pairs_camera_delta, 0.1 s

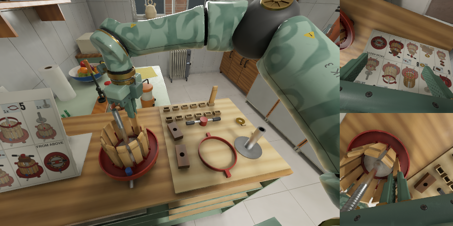R -126 0 418, -1 74 67, 31 -63 71, 6. L -421 57 194, -5 60 80, -96 18 -20, 110. Base. Head -16 43. Camera 1317, 0 -73 -69

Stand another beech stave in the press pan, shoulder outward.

R: position x=+0 y=+4 z=+3 grip=-6 | L: position x=+0 y=+0 z=+0 | base forward=+0 left=+0 turn_left=+0.0
